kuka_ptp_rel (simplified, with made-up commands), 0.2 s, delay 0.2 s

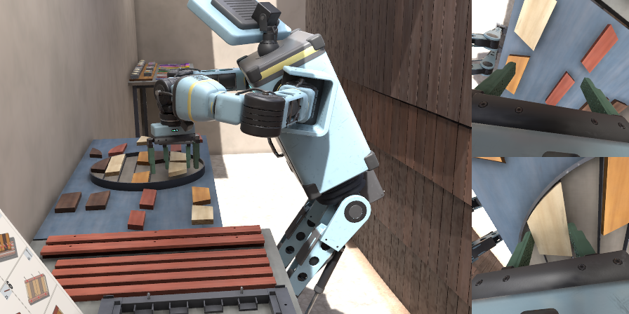R joints 114 6 -92 98 88 -88 2, 415 50 56, 0 0 -100, 100 0 0, 57. L joints 126 70 -92 121 97 -94 -24, 417 333 133, 0 0 -100, 97 25 0, 110. Torso joints 416. Base. Camera 378 1873 583, -8 -96 -27, -100 9 -2

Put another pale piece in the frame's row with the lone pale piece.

R: PTP_REL {A1 -0.66, A2 -0.04, A3 -0.62, A4 -0.12, A5 -1.00, A6 0.57, A7 -0.25}
R: GRIP(48.7)
